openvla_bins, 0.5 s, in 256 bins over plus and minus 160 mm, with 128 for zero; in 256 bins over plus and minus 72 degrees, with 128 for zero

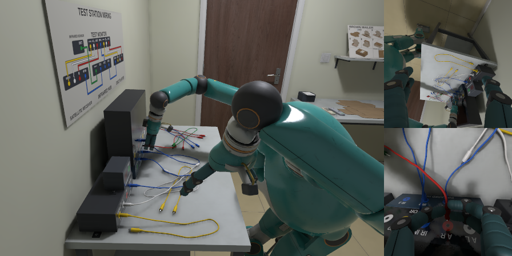R -192 83 1086, -26 83 49, 4 52 -85, 4, tips 0 -12 130, 12 7 130, -12 10 132. L 58 125 522, -15 67 73, -96 6 -26, 126, tips 0 75 145, 12 -74 147, -12 -74 147. Base. Camera 613, 4 -92 -38

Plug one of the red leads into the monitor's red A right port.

116 127 128 127 129 129 0 128 129 127 128 127 127 128 127 127 128 128 128 128 128 128 255 128 128 128 128 128 128 128 128 128 128 128 128
